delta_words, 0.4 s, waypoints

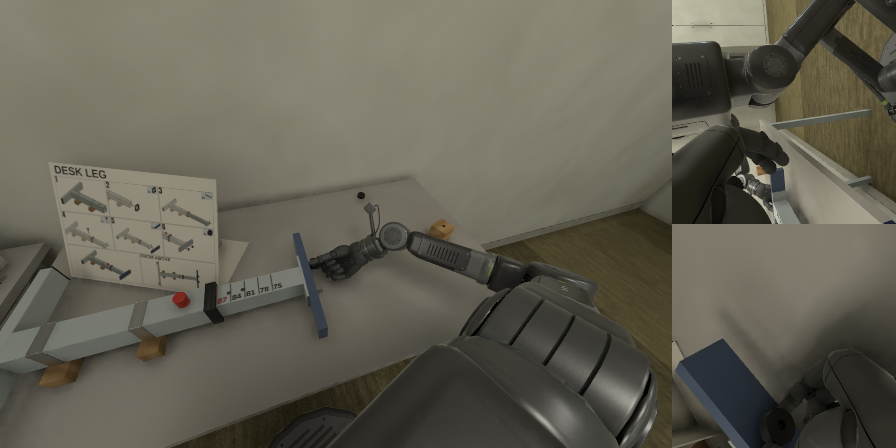R -43 520 380, -95 0 -31, -9 95 30, 13, tips 14 28 124, 16 68 125, 6 44 69, -10 42 62, -21 41 56. L -434 405 -159, 16 66 74, -98 -1 22, 81, tips 15 2 124, 23 -94 125, 6 -95 125, -10 -41 66, -22 -40 59. Base. Head -37 42. Camera 579, 2 70 71, 100 -3 0

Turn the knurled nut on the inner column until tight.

R right 1 up 1 away 1 ccw 1 open 7t497496500i504504500m500500500l500500500 L right 0 tipaway 0 open 1t500501500i500499500m500499500r500500500l500500499 B500500500
